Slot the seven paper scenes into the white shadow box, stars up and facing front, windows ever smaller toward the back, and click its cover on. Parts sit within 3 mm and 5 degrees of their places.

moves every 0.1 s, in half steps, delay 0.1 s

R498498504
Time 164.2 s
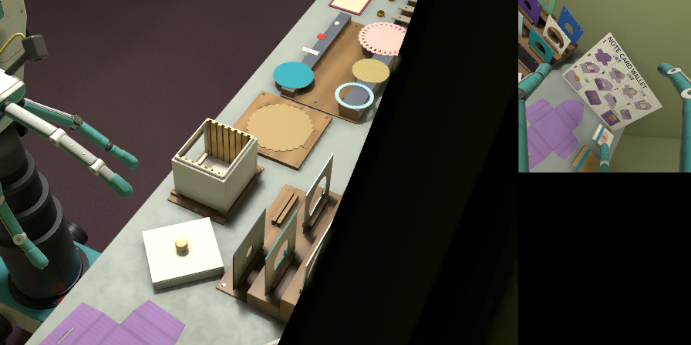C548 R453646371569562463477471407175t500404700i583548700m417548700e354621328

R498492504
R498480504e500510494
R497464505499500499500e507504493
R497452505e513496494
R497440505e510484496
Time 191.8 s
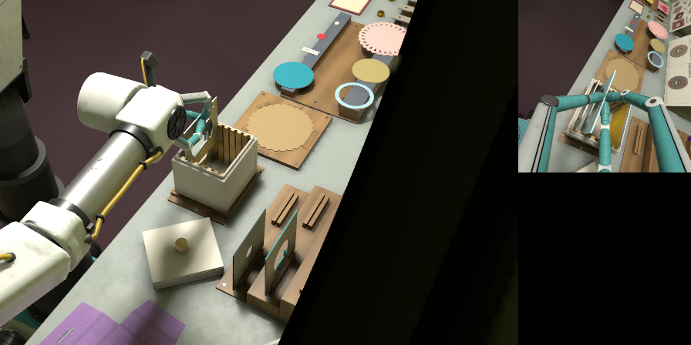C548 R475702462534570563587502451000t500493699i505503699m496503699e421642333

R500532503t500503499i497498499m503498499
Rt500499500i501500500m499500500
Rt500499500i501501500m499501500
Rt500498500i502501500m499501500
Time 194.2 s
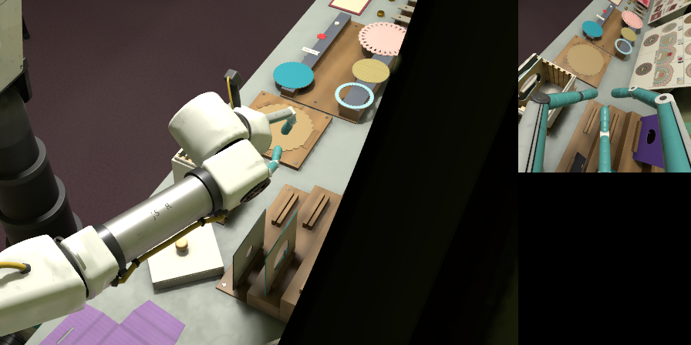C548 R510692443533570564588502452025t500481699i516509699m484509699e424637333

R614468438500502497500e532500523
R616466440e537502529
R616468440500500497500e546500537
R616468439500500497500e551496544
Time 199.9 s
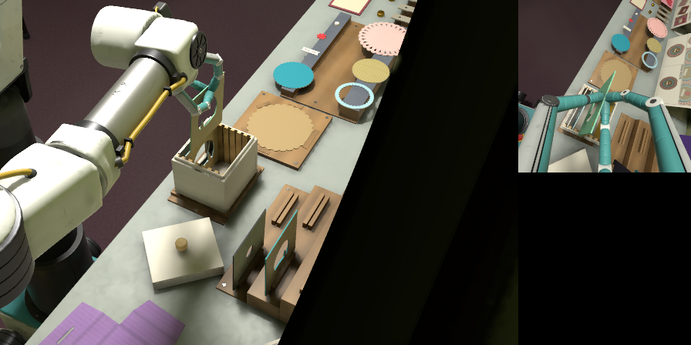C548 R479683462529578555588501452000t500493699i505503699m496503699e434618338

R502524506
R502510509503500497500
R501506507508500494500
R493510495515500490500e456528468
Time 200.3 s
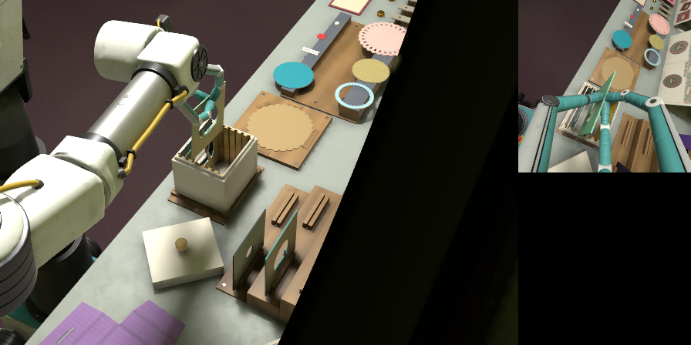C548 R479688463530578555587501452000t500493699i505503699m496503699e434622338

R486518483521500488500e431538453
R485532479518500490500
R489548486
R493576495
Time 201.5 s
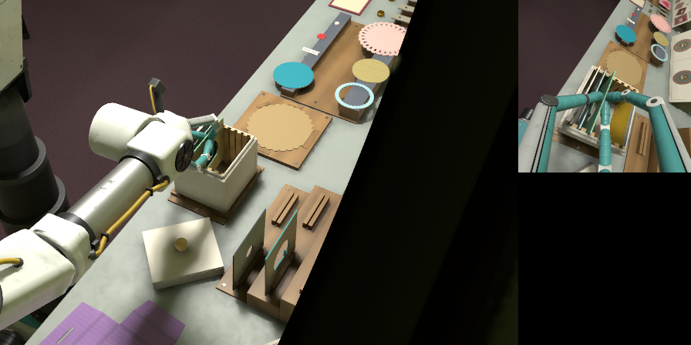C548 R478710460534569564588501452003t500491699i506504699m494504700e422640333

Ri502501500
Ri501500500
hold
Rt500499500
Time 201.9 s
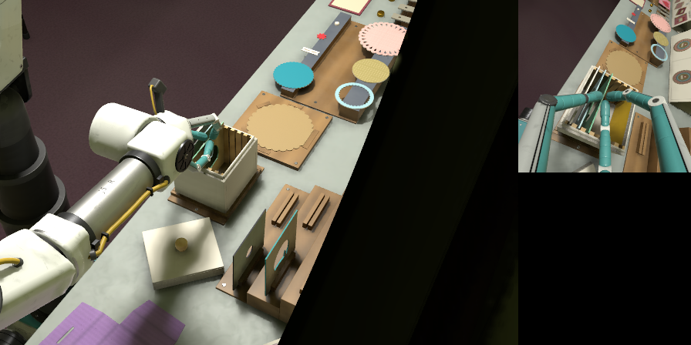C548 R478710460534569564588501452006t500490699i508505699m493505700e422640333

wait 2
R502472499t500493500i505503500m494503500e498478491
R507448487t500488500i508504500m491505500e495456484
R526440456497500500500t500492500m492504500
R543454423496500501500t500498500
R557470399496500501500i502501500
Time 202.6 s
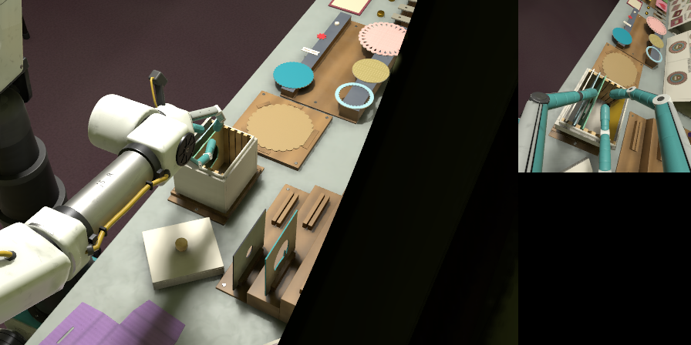C548 R479704457534569564588501452023t500479699i514508699m486509700e421634331

R563480390497500503500m499500500
R563484387497500503500
R563488387496500501500
R563488387496498501500
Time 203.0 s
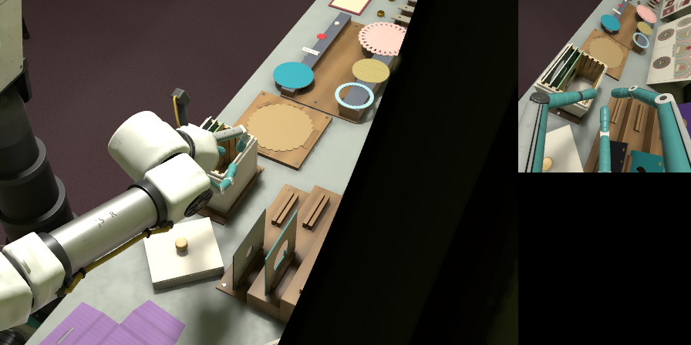C548 R490700438533571562587501452025t500481699i516509699m484509700e413629325

R564488389496498501500
R564488389494500502500
R562488393
R554488407496500501500e496498498
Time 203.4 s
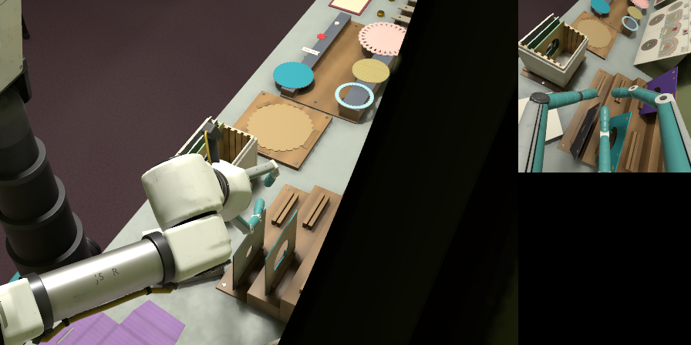C548 R502698417532573560588501452025t500481699i516509699m484509700e407631323

R540492429e499494498
R524494460497500500500e499494498
R510496484
hold
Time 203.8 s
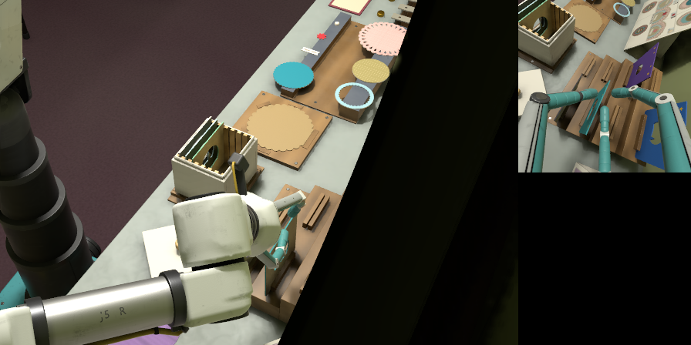C548 R510697403531574559588501453025t500481699i516509699m484509700e407630322

hold
hold
R498514504t500499501m501500500
R497528505497500500500t500503499i495497498m506496498
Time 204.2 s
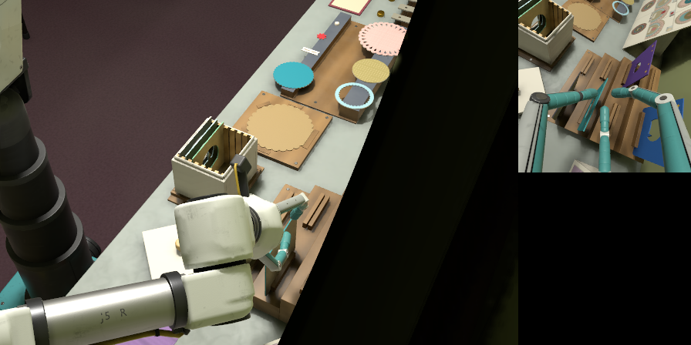C548 R510697402532575559588500452025t500481699i516509699m484509700e407630322

R497538505t500501500i499499500m502499500
R497536505t500502500i498499500m502499500
R497534505t500505499i495497499m505497498
R497528503t500503501i497499501m503498501
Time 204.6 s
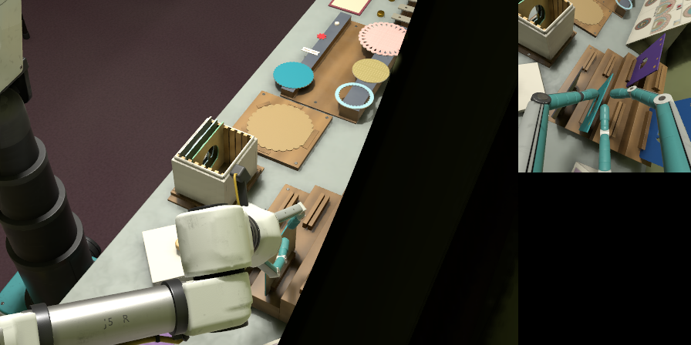C548 R510703402532575558588500452020t500482699i514508699m487508699e408632323

R500518503t500503501i497499501m503498501
Rt500502501i498499501m501499501
Rt500505500i496498500m504498500
Rt500506500i496497500m505497500
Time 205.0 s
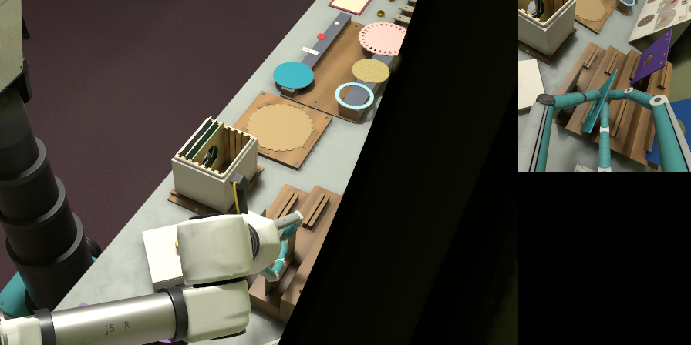C548 R510707402532575558588500452010t500487700i510506699m491505699e408634324

Rt500505500i496498500
Rt500506500i496498500m505497500
Rt500500499i496497500
Rt500503499i498498499m504497498
Rt500507497i493495496m508494496
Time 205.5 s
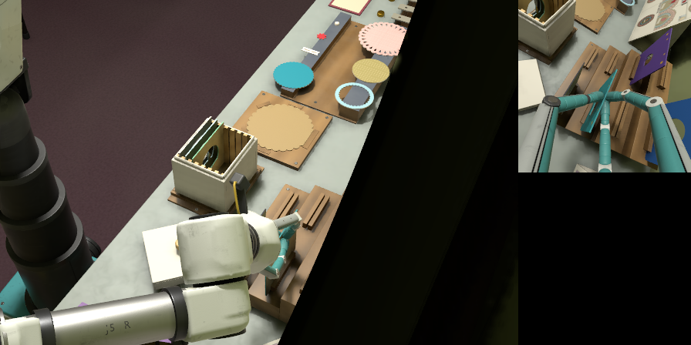C548 R510707402532575558588500452002t500492700i506504700m495504701e408634324

R497494503t500513495i488493493m513492493
R497480503t500513495i486492494m514491493
R497460505
R492434522t500511496
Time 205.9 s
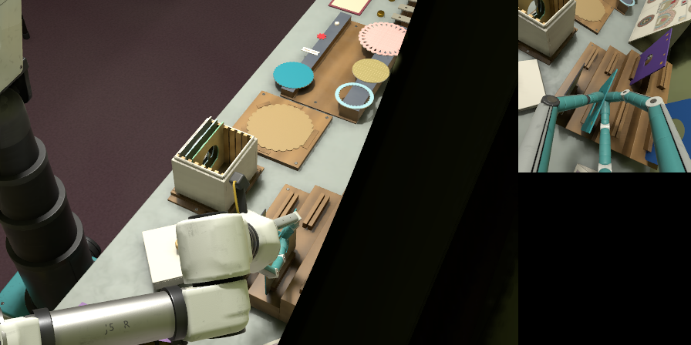C548 R510706402532575558588500452000t500493699i505503699m496503699e407634323

R483416542498500501500
R472406564497500503500
R463410579495500504500e518438500
R457428597494500505500
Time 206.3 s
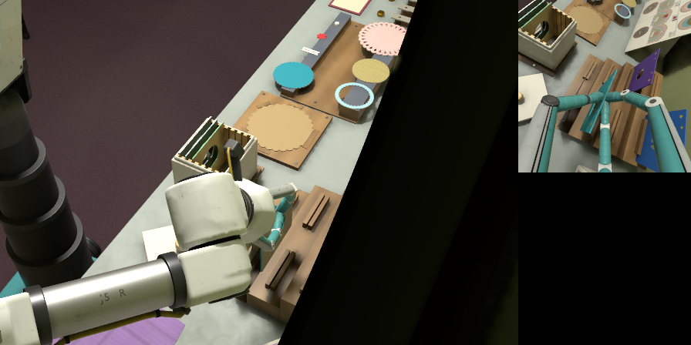C548 R507693408532576557588500452000t500493699i505503699m496503699e408627322

R452450609494500505500
R446474618493498508500
R445488619493498508500
R443494621493498508500
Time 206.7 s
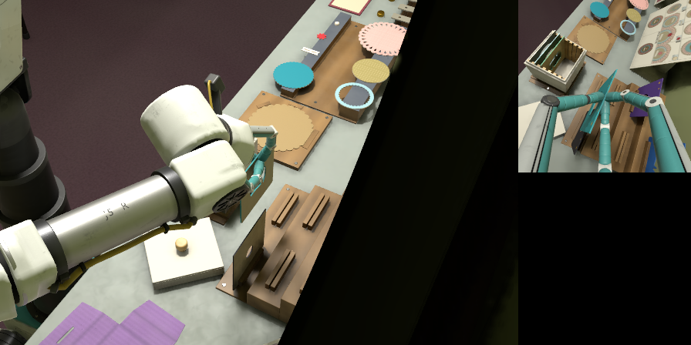C548 R499683425529579554588500452000t500493699i505503699m496503699e415617325

R445496619494500505500e571456546
R445496619494500505500e574454553
R447496615494500505500e577456563
R454496599494500505500e567470557
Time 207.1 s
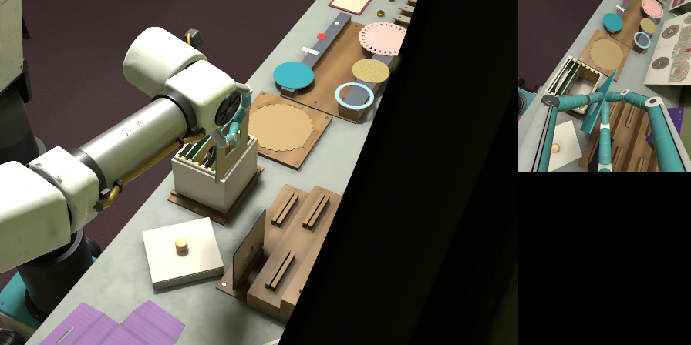C548 R489683446526582551588502452000t500493699i505503699m496503699e428610333

R465498577495500504500
R478498546
hold
hold
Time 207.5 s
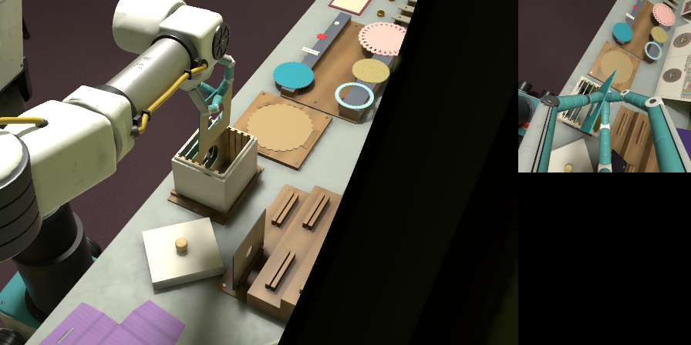C548 R482683461524584548588502452000t500493699i505503699m496503699e439605342

hold
R498498504
R498498504
R498500504499502498500
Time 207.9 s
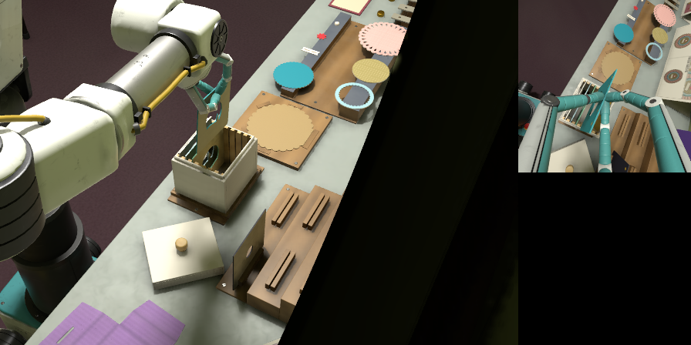C548 R482683461524584549588502452000t500493699i505503699m496503699e439605343

R500504503497502497500
R500518503
R500530503
R498530504
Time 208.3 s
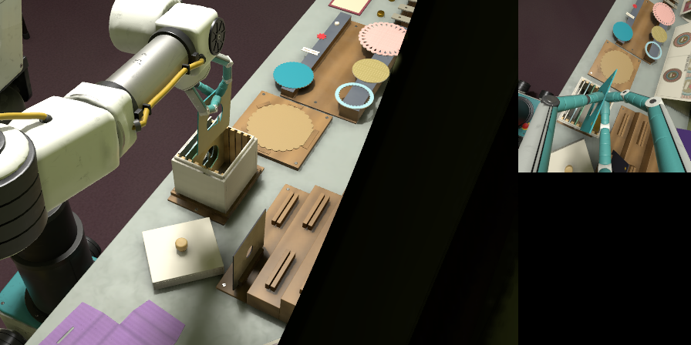C548 R482685461526584548587501451000t500493699i505503699m496503699e439605343

R501520504
R502510509502500499500
R502506509506500495500
R496510495515500490500
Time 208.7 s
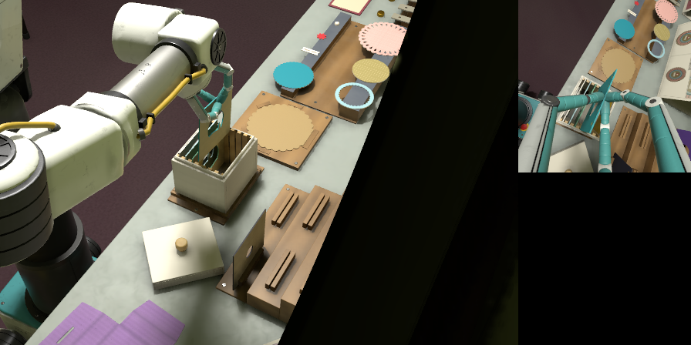C548 R482688461526584548587501451000t500493699i505503699m496503699e440608344

R488516482521500488500
R484532477518500490500
R487548484e467542472
R493576495e489548493
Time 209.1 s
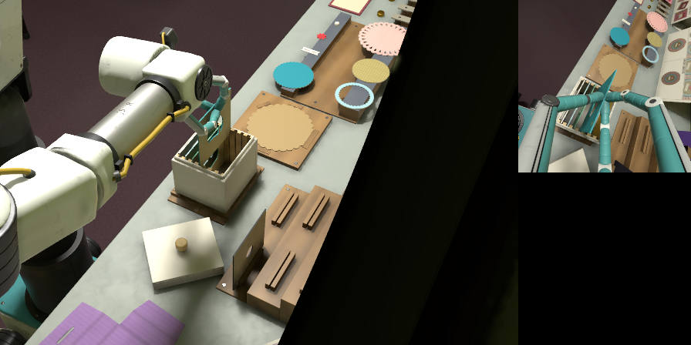C548 R481692459531576557587501451000t500493699i505503699m496503699e433614337

R500596503e500556503
R498588504e501556507
R500562503t500508497i491494496m510494495e498540504
R498532501t500503499i497498499m503498499e496518498
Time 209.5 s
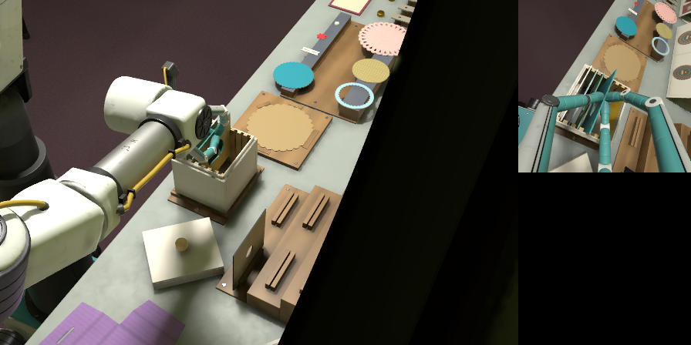C548 R481707459530576557588501452000t500493699i505503699m496503699e433624337

Rt500499500i501500500m499500500
Rt500499500i501501500m499500500
Rt500498500i502501500m499501500
R498498504t500498500i502501500m498501500
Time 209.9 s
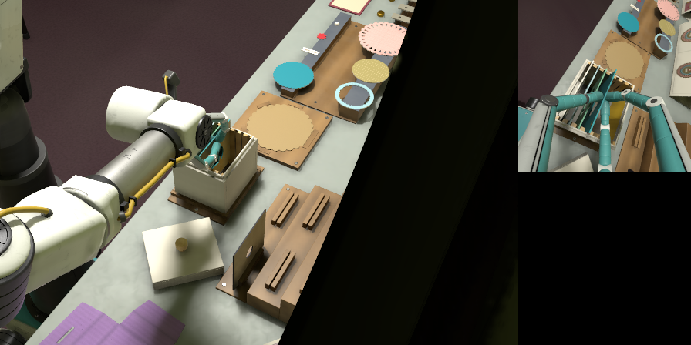C548 R481710458531576557587501452003t500491700i506504699m494504700e433626337

hold
Ri502501500m497501500
hold
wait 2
R503472497t500497500i502501500m498501500
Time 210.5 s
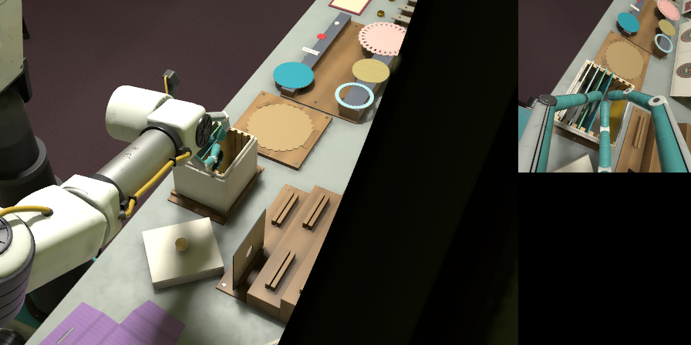C548 R481710458531576557587501452008t500489699i509506699m491506700e433626337

R511446488t500490500i507504500m493504500
R533432461t500492500
R554438430502500499500
R574450407i502501500
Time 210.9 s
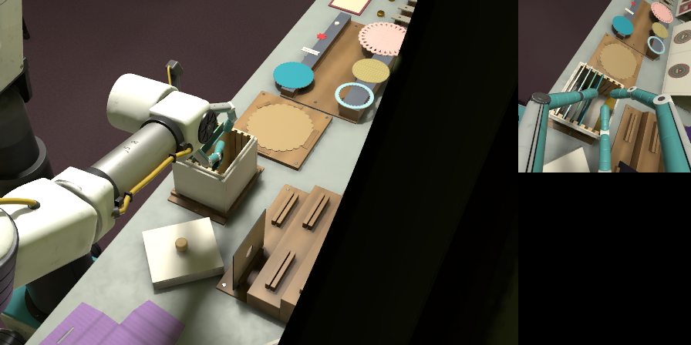C548 R484702454531576557587501451023t500481699i515509699m485509700e431621335

R580460399
R582466398
R582468398500500497500
R580468399502500496500
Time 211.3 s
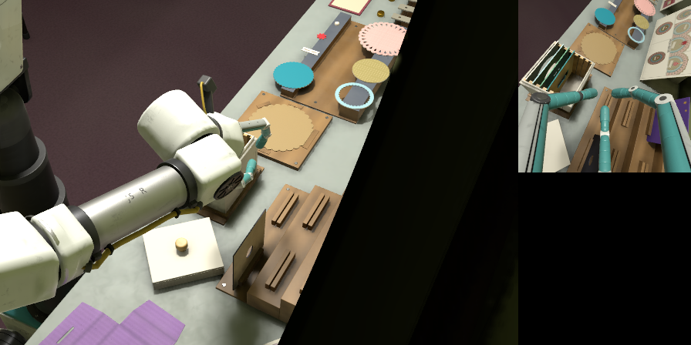C548 R499695436531576558587501452025t500481699i516510699m484510700e421620328

R580468399e474518487
R580468399e484514493
R582466398502500499500e497510500
R582468398e507510505
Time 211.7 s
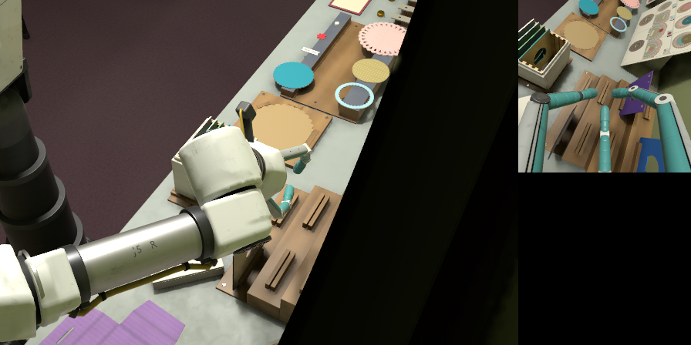C548 R514689417532575559588500452025t500481699i516510699m484510700e417623326

R582468398500500497500e515508509
R580468399500500497500e524506514
R578468403500500497500e531504519
R568470416
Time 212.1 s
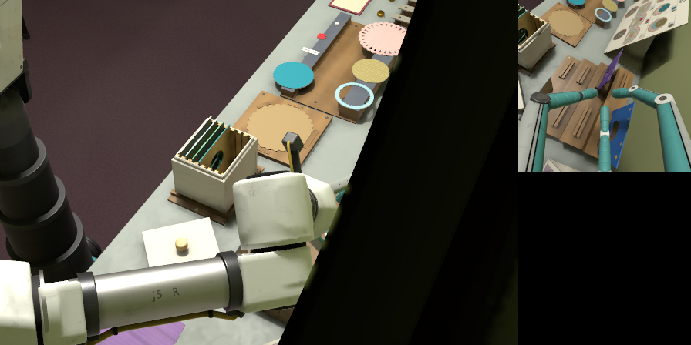C548 R528684399532574560588501452025t500481699i516510699m484510700e420624328

R552478437
R529486463
hold
R502496499499500498500
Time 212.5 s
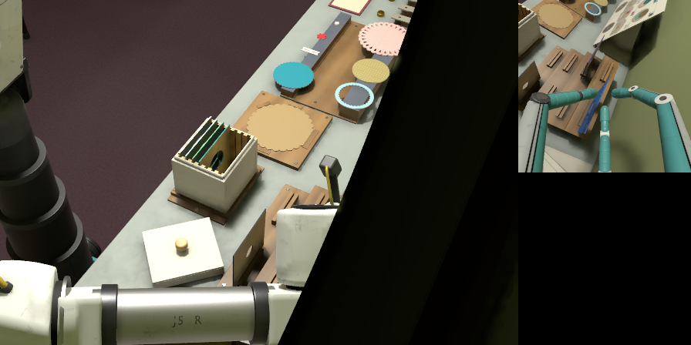C548 R537680388532573560588500452025t500481699i516510699m484510700e425624331

hold
hold
R497514503t500503500i498498500m502498499
R495530504t500503499i497498499m505497498
R495540504t500507498i491495497m510494497
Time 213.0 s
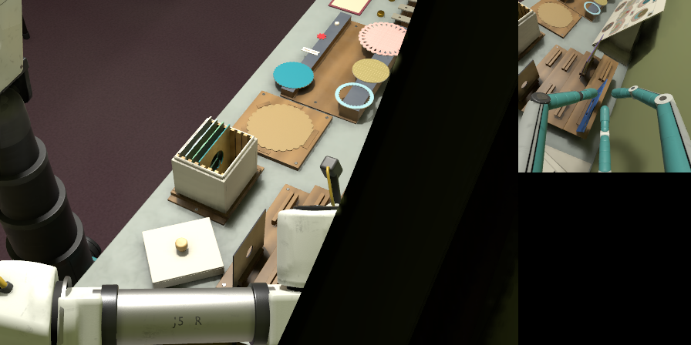C548 R538681387533573560588500452024t500481699i516509699m484509700e425625331

R498538504t500504500i497498500m503499500
R498532504i498499501m502499501
R498526504t500502502i500500502m501500502
R498518504t500504501i497498501m502498501
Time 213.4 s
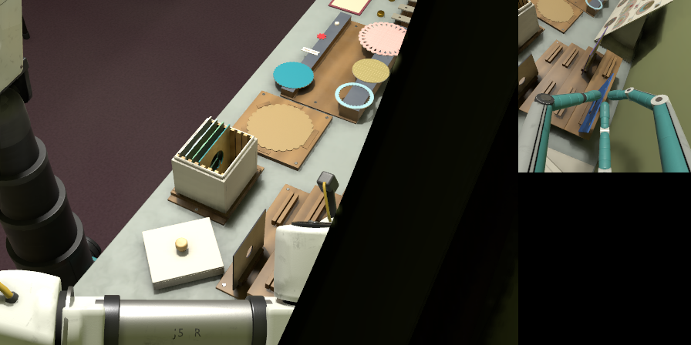C548 R537688387533573560588500452012t500487699i511506699m490506699e425628332

Rt500505500i496498500m504498500
Rt500506500i495497500m504497500
Rt500506500i495497500m504497500
Rt500501500m504497500
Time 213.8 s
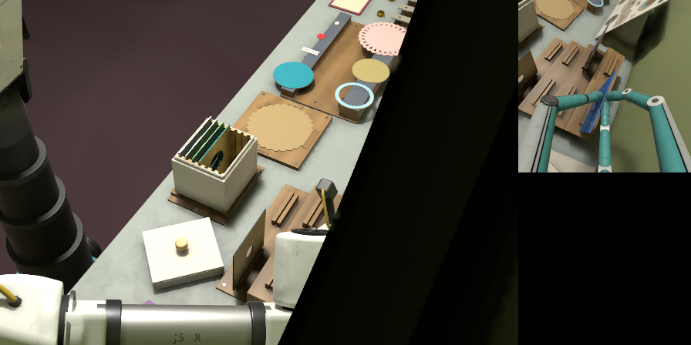C548 R537691388533573560588500452004t500491700i507504700m494504700e425630332

Rt500505498i496497498m505497498
Rt500509496i491494495m510494495
Rt500514494i487492493m514491493
Rt500512495
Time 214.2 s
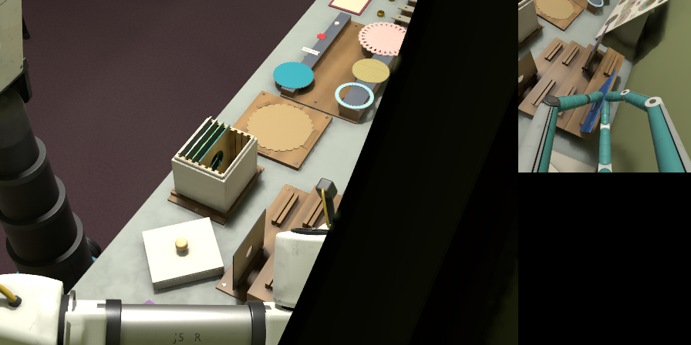C548 R537691388533573560588500452001t500492700i505504700m495504700e425630332

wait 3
R497496503
hold
hold
R500496503
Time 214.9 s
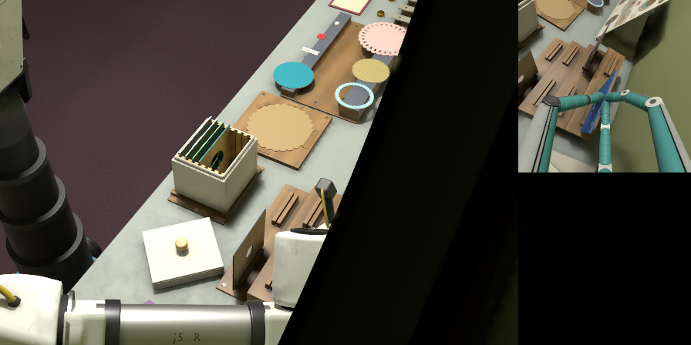C548 R537690388533573560588500452000t500493699i505504699m496504700e425630332

hold
Ri488491494m512490493
R498488504
R497470503
R492442512
R481418528e489454486
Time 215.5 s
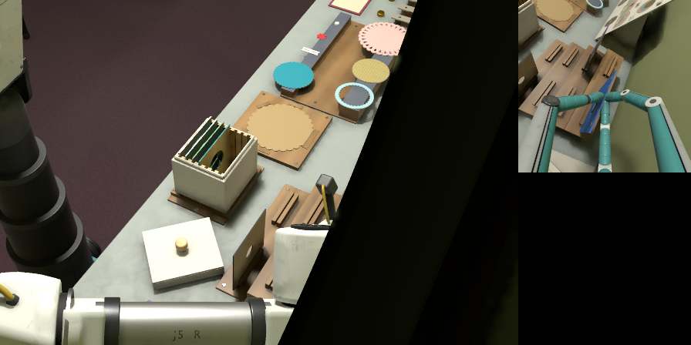C548 R537687388533573560588500452000t500493699i505503699m496503699e425629332

R468402546498500501500
R455398562497500503500
R443412579497500505500
R435442594497500505500
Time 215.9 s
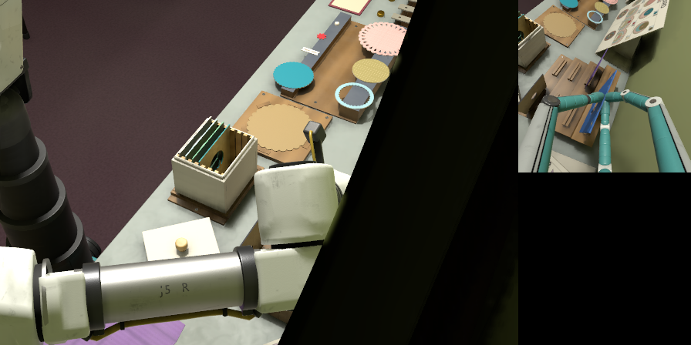C548 R531671396532574559588500452000t500493699i505503699m496503699e422619329

R430474604497500505500
R425504607495498504500
R425520607495498504500e496482498
R423530609495498504500
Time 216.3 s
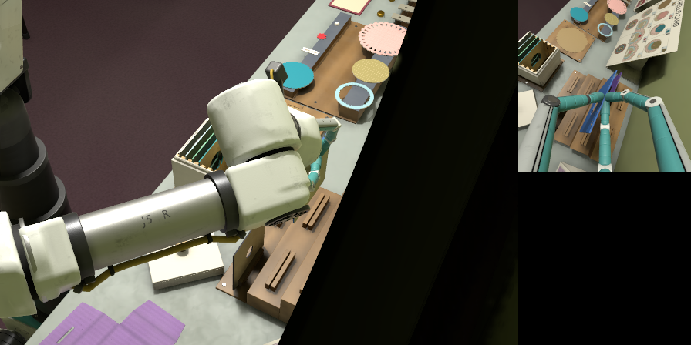C548 R519668413530577556588501452000t500493699i505503699m496503699e420613327

R425530610495500504500
R423532611495500507500
R425530610e528478519
R423532609494500505500
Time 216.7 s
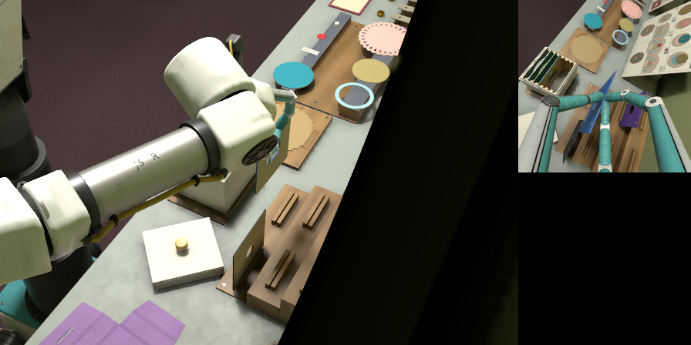C548 R505673432529579554588501452000t500493699i505503699m496503699e422609329

R423530609495500504500i489491494m511490494
R423532609494500505500
R431528600e552470548
R443522582495498504500
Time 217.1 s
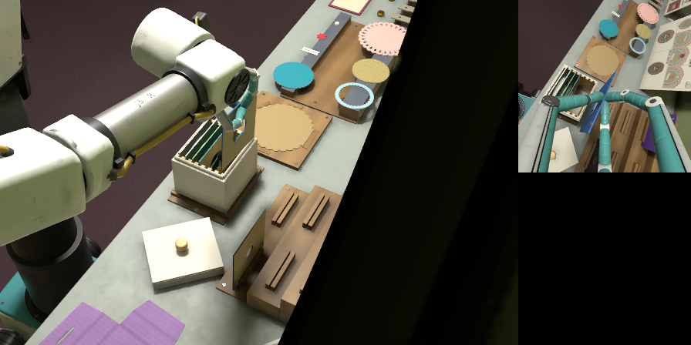C548 R491680450527581551587502452000t500493699i505503699m496503699e430603335

R460516556
R477506529
hold
R497498503
